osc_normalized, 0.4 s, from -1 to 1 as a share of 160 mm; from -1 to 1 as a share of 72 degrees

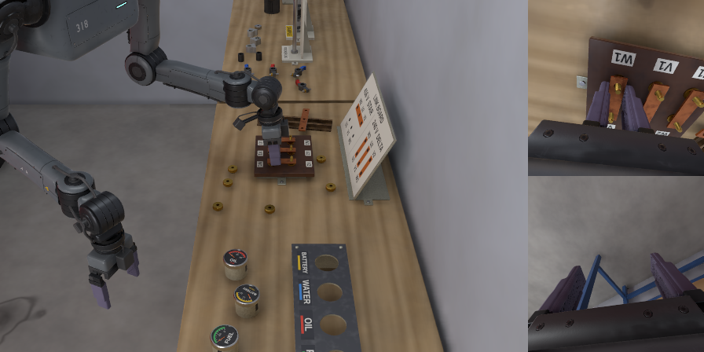R 250 -290 833, 0 0 -100, 0 100 0, 94. L 367 286 849, 10 5 -99, -41 91 0, 21. Base. Camera 927 -953 1775, -35 73 -59, 90 43 -1

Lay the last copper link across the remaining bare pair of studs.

[0.000, 0.000, 0.000, 0.000, 0.000, 0.000, -1.00, -0.005, 0.004, 0.000, 0.000, 0.000, 0.000, 0.23, 0.000, 0.000, 0.000]
